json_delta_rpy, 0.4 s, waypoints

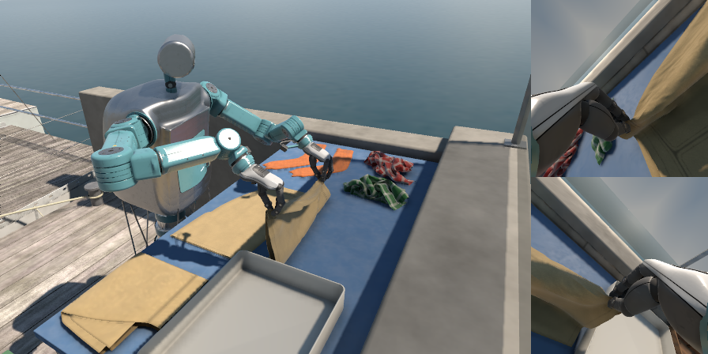R 578 -288 203, 17 -3 -98, 97 -15 17, 0, tips 17 36 124, 22 51 126, 6 48 124. L 617 131 102, 17 -3 -98, -97 15 -17, 0, tips 15 -35 124, 21 -49 125, 6 -49 125. Base. Camera 883 -1104 752, -33 83 -46, 93 36 -3

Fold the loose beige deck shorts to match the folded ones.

{"right": {"position": {"x": -0.6, "y": 0.2, "z": 0.4}, "rotation": {"roll": 0.0, "pitch": 0.2, "yaw": 0.1}, "thumb": {"thumb_x": 2.8, "thumb_y": 35.2, "thumb_z": -18.5}, "index": {"index_x": -4.8, "index_y": -26.1, "index_z": -14.4}, "middle": {"middle_x": -1.1, "middle_y": -9.6, "middle_z": -6.0}}, "left": {"position": {"x": -0.4, "y": 0.6, "z": 0.2}, "rotation": {"roll": 0.4, "pitch": 0.2, "yaw": 0.0}, "thumb": {"thumb_x": 5.1, "thumb_y": -36.4, "thumb_z": -17.9}, "index": {"index_x": -3.0, "index_y": 24.8, "index_z": -12.9}, "middle": {"middle_x": -1.3, "middle_y": 11.5, "middle_z": -6.5}}, "base": {"forward": -101.0, "left": 17.0, "turn_left": 0.0}}
